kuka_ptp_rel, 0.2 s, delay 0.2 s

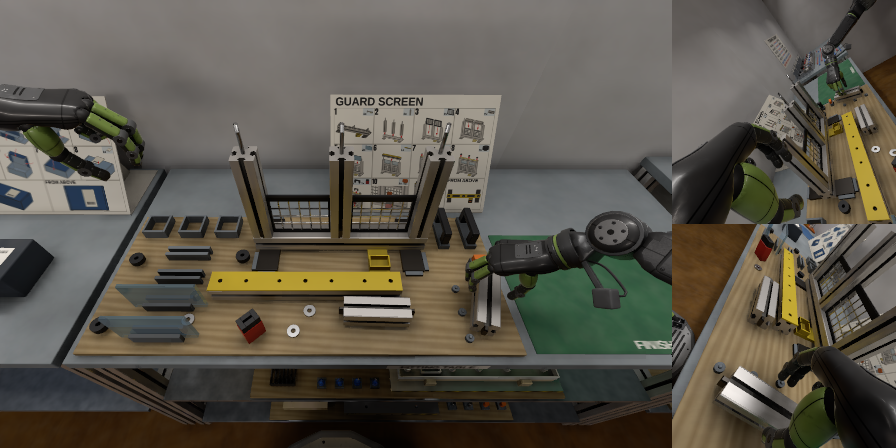R joints 50 74 -70 100 110 -51 -61, 409 -313 77, 0 0 -100, 34 94 0, 57, tips 15 11 124, 23 83 125, 6 83 125, -10 40 66, -21 39 59. L joints 74 73 -55 88 131 -76 -56, 465 320 344, 11 -32 -94, -32 89 -34, 40, tips 15 -19 124, 24 -74 125, 7 -75 125, -10 -40 66, -21 -39 60. Torso joints 460. Base. Head 0 49. Camera 100 0 626, 66 0 -75, 0 -100 0

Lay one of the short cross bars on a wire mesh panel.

R: PTP_REL {A1 -1.12, A2 -0.89, A3 -0.20, A4 -1.21, A5 -0.03, A6 0.96, A7 -1.14}
R: GRIP(57.5)
L: GRIP(39.5)
